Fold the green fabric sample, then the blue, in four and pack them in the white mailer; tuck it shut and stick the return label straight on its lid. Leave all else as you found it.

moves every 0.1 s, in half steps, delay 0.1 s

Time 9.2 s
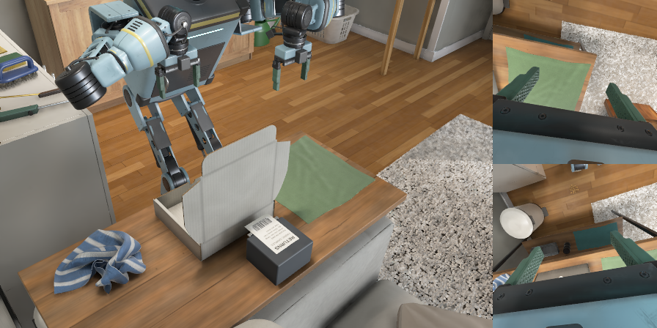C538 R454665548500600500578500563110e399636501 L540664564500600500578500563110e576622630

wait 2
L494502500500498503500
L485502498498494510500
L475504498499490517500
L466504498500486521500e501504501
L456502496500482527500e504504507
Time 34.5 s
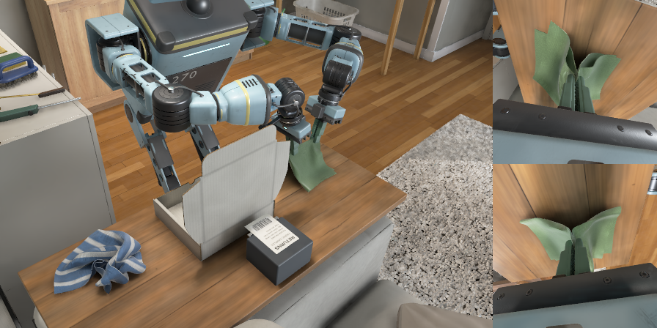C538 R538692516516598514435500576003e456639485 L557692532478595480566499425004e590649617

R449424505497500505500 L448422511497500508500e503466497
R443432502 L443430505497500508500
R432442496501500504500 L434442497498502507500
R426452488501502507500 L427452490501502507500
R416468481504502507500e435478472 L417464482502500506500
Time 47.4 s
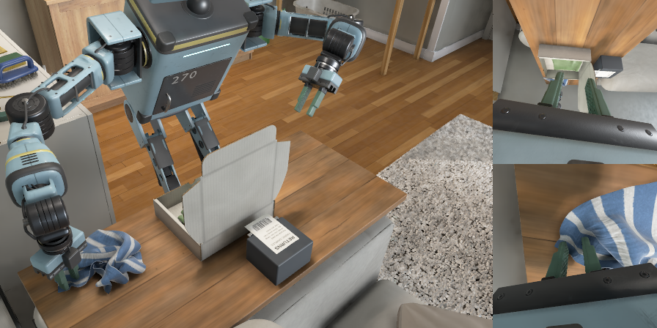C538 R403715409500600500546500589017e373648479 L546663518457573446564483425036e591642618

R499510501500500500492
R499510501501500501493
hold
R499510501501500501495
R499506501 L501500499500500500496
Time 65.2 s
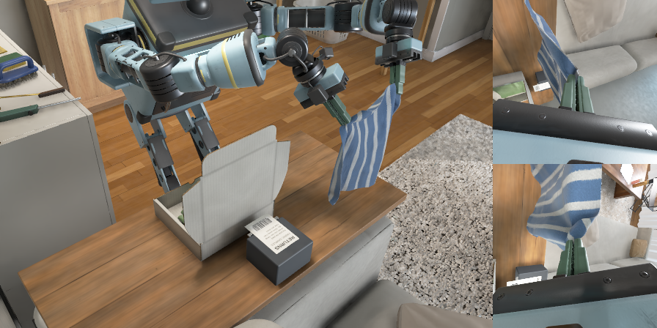C538 R562637464565575484569434470002e456622487 L604637502499575433555445437002e588626608

R507520475e504514502 L525494480497496487500
Re500504500 L510496494
hold
R500496500
hold
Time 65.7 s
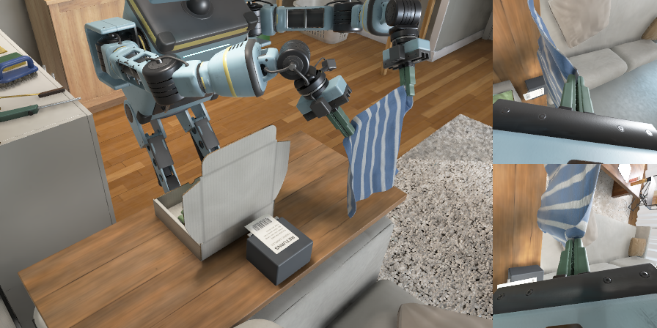C538 R564640460566574483567433469002e457624487 L609636498506573432552440439002e586625603

hold
hold
hold
hold
hold
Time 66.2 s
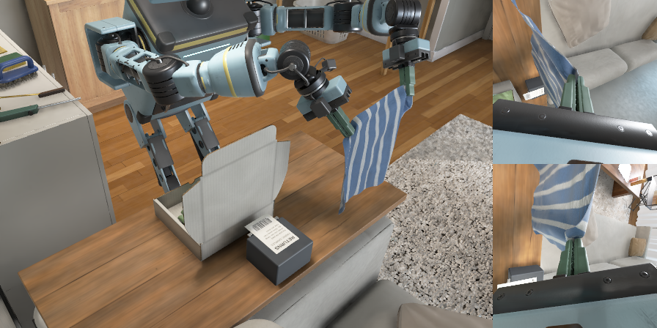C538 R564640460566574484568433469002e457624487 L609636498506573432552440439002e586625603

hold
hold
hold
hold
hold
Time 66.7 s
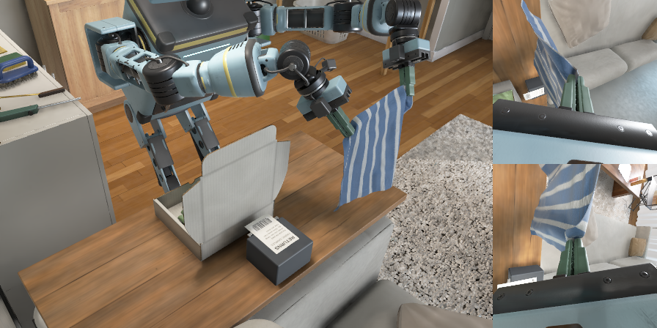C538 R564640460566574484568433469002e457624487 L609636498506573432552440439002e586625603

hold
hold
hold
hold
hold
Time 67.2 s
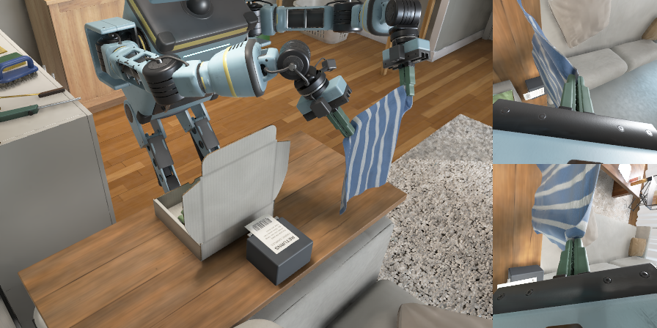C538 R564640460566574484568433469002e457624487 L609636498506573432552440439002e586625603

hold
hold
hold
hold
hold
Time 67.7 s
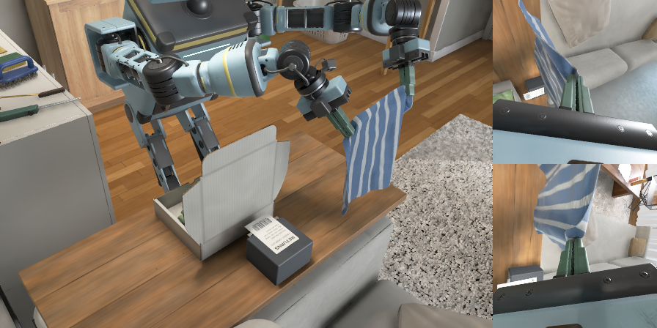C538 R564640460566574484568433469002e457624487 L609636498506573432552440439002e586625603

hold
hold
hold
hold
hold
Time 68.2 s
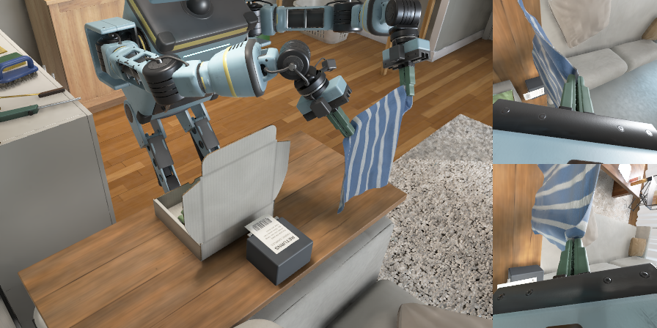C538 R564640460566574484568433469002e457624487 L609636498506573432552440439002e586625603

hold
hold
hold
hold
hold
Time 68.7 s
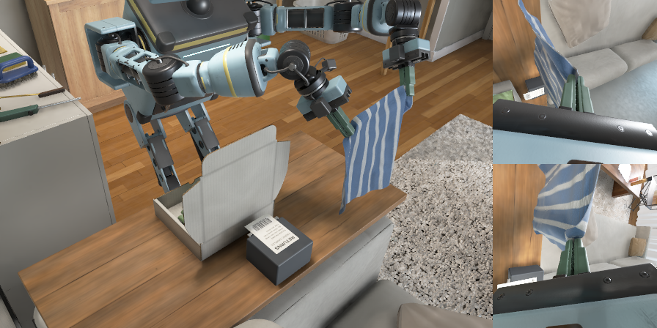C538 R564640460566574484568433469002e457624487 L609636498506573432552440439002e586625603

hold
hold
hold
hold
hold
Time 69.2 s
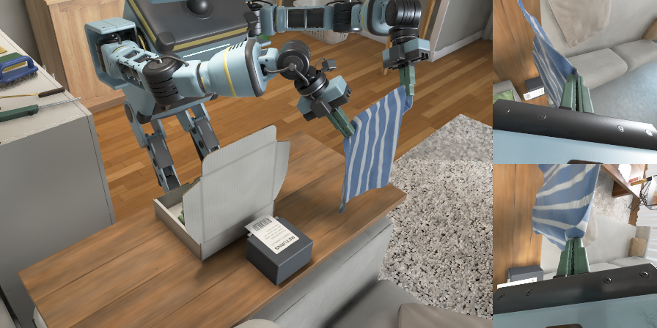C538 R564640460566574484568433469002e457624487 L609636498506573432552440439002e586625603

hold
hold
hold
hold
hold
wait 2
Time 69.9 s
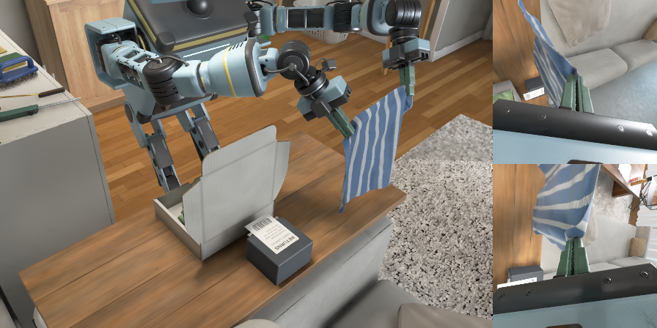C538 R564640460566574484568433469002e457624487 L609636498506573432552440439002e586625603

R499504501500502500500 L499502501
R492518509497506505500 L491518511503500500500
R485534519492510512500 L483536520504500502500
R479544527492512515500 L477546526505500503500
R474546528493512517500 L476548530505498503500
R470548532498508515500 L470550535508498503500
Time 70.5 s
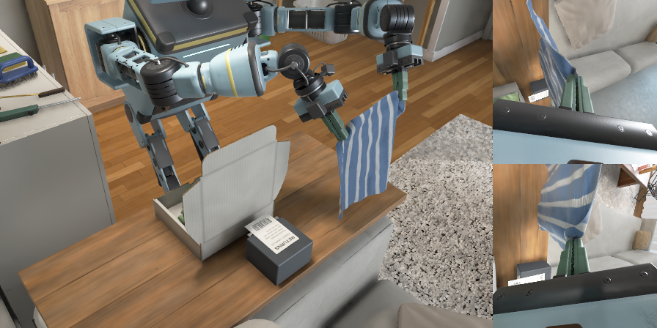C538 R560648464557578475571438467002e455625485 L605644502506576435553442438002e589629610

R467548538501504513500e482506486 L465552539510500505500
R462552542505502512500e478508485 L462554544511500506500
R459552544508502512500 L459556550512498505500
R460552546508502512500 L459556550512498505500e506508540
R460552546508502512500 L459556550512498505500
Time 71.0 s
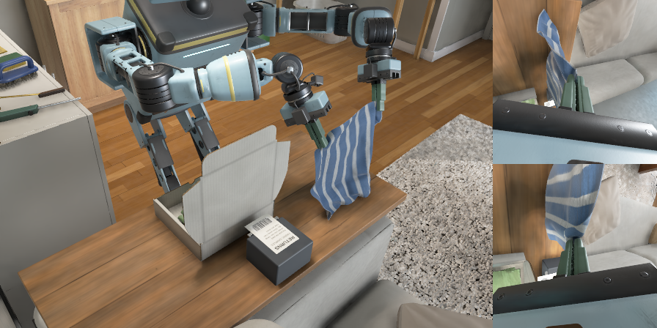C538 R550662475546585476576448463002e449628481 L594659514504582443556451433002e591633621

R460552546508502512500 L459554550511498506500
R460552546508500512500 L459556550512500508500
R462550547508500512500e485514492 L459556550514500506500
R460552546508502512500 L457556548512498505500
R460552546506502510500 L457554548512498505500
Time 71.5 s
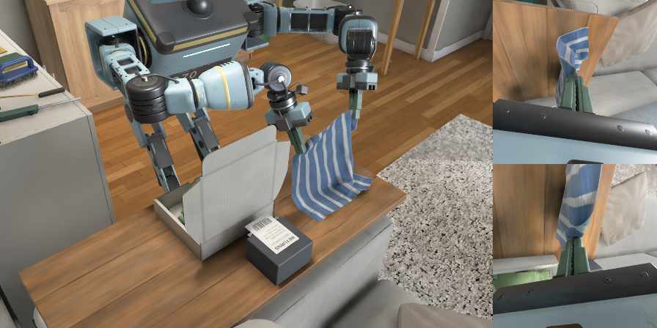C538 R541675487538591481581458459002e446632479 L584673527500587451559461429002e592637628

R459554547508500512500 L459556550514498506500
R460552546508498512500 L459554550512500508500
R460552546508494509500e489520494 L457556551511500506500
R460552546508484506500 L456556550511498506500e498510525
R460550546508476503500 L457554548512498508500
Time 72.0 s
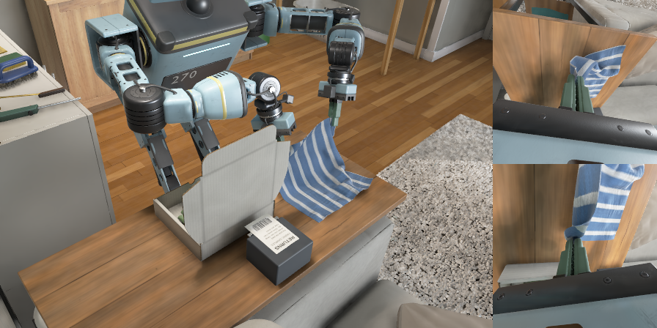C538 R529691501529595489586469459002e442640477 L571690542496592462562473426002e592642637

R460550546508472501500 L459552547512500508500
R459552547508470501500 L459556550511500506500
R462548544510472502500 L460552549511500506500
R465542542510476502524 L463546543509500508524
R473528532507486502500 L473530532507500505500
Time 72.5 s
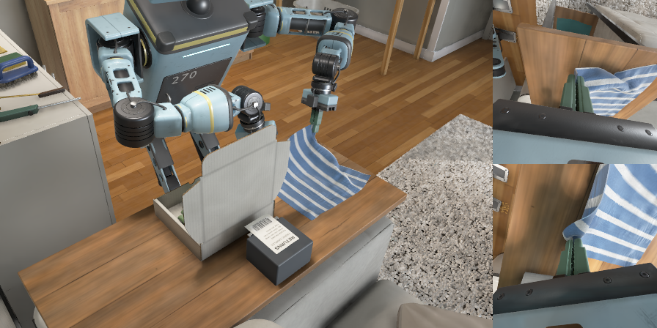C538 R519704513529596502594472478002e436648475 L561703554491595471564483425002e591645642

R482514522504494502500 L480514523505500503500
R488504513 L488504513
R493500507501500501500 L494498508503500503500
R496496504 L497496505
R497492505503500503500e501490499 L497494505
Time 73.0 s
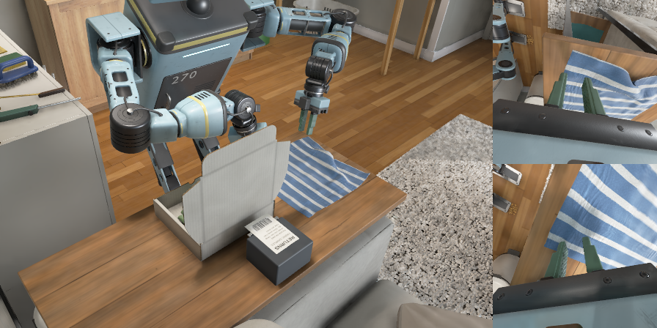C538 R514708518528596508595474484026e434651475 L556707560487596475564489424026e590647644

R497480505504500502500e501482499 L496480504503500503500
R497466505505500503500 L496464504504500504500
R496452504505500506500 L496452504505500503500
R497448503505500506500 L497448505507500505500
R497466503 L497466503
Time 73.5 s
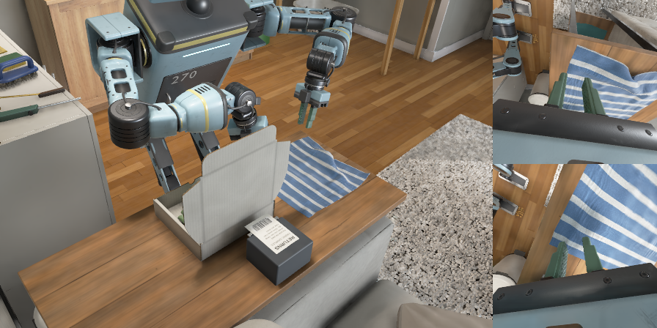C538 R513700520525596511596478483026e434646475 L555700561485596478565493424026e591644645

hold
R500500500
L501500499
R501498501500498500512 L503494495500496500512
R506492510494486500500 L510470475504476502500e505482472
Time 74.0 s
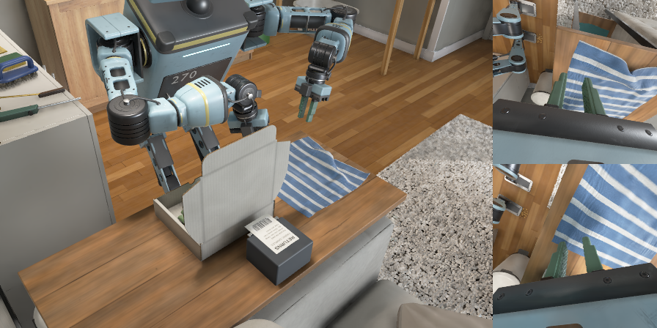C538 R513696520523596513596479483026e434644474 L555695561483596480565495424028e591643644

R512484519487476501500 L518446452508454501500
R513480523484470500500 L523438439510442502500
R514480525484468500500 L524442436508440503500
R514480525484468500500e540470518 L523454432507440502500
R514480522484470500500 L523466426504442502500
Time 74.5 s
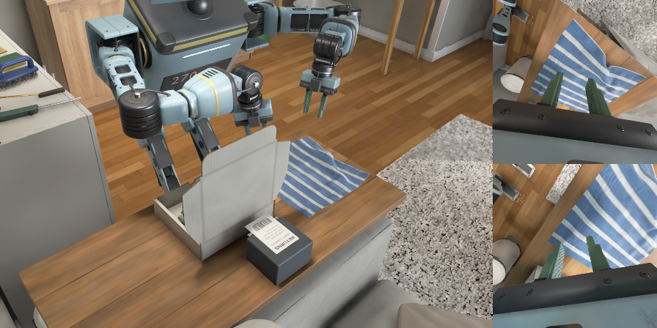C538 R516692525521598507598479506038e442640477 L559683549489597480590501456038e592637631

R514480522484470500500 L522478422503442503500
R514480525486470502500 L521490418501442504500e489486427
R514480525486470502500 L521500412500442503500e485488425
R514480525484468500500 L521506409499444501500e480494424
R514480522486468499500 L518512409499444501500e476496425
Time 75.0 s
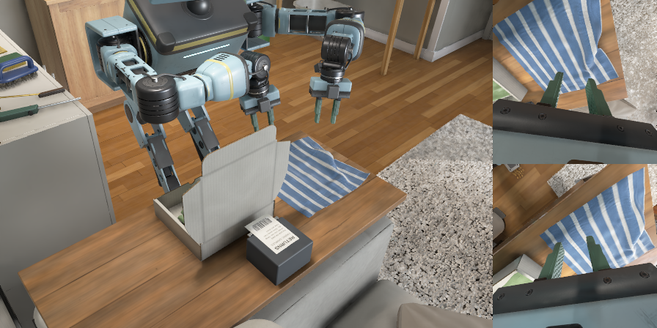C538 R520687532518598499591483537038e452633482 L565677527497598480599505510038e589633610

R516480524486470499500 L520514408496442501500
R516480524484470500500 L520512408496442501500
R513482523486472502500 L519512416497448503500
R508488515492482499500 L513506448497468500500
L504502483
